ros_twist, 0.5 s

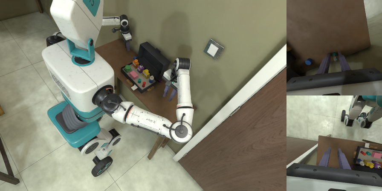R 368 -334 197, 0 0 -100, 4 100 0, 30. L 602 265 22, 16 -5 -99, 33 94 0, 34. Base. Camera -204 -559 980, 48 33 -81, 71 -69 14

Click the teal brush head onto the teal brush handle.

right_twist: {linear: {x: 0.000, y: 0.000, z: 0.000}, angular: {x: 0.00, y: 0.00, z: 0.00}}
right_gripper: {position: 0.030}
left_twist: {linear: {x: 0.000, y: 0.001, z: -0.010}, angular: {x: 0.00, y: 0.00, z: 0.00}}
left_gripper: {position: 0.000}
cmd_vel: {linear: {x: 0.000, y: 0.000}, angular: {z: 0.000}}
